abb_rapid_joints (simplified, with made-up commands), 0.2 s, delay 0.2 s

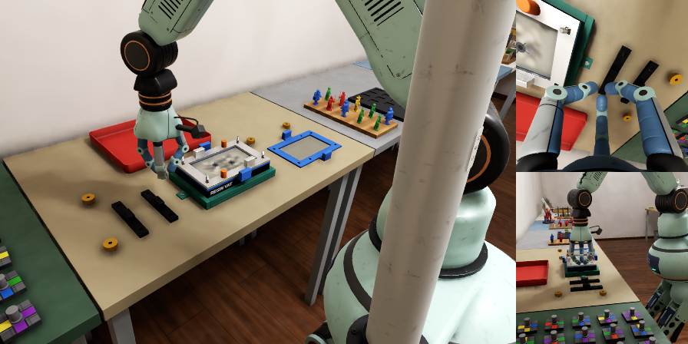R joints -21 29 106 -6 38 -59, 433 168 86, 0 -2 -100, 9 100 -2, 13, tips 0 -16 144, 12 7 143, -12 7 143. Torso joints 268. Base. Camera -133 477 509, 57 -61 -55, -69 -72 8
MoveAbsJ [-20.9,28.9,106.3,-6.5,37.8,-59.0], v10, fine, tool0;
g_MoveTo 12.8;
Set_thumb [0.0,-16.2,144.3];
Set_index [11.8,6.9,143.3];
Set_middle [-11.7,6.5,143.4];
Set_torso [268.0];
Set_base [0.0,0.0,0.0];

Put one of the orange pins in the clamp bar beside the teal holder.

MoveAbsJ [-9.1,27.1,106.6,-3.4,38.6,-62.8], v300, fine, tool0;
g_MoveTo 26.4;
Set_thumb [0.0,-21.3,146.6];
Set_index [18.6,10.6,146.8];
Set_middle [-18.7,10.6,146.9];
Set_base [0.0,-0.1,0.0];
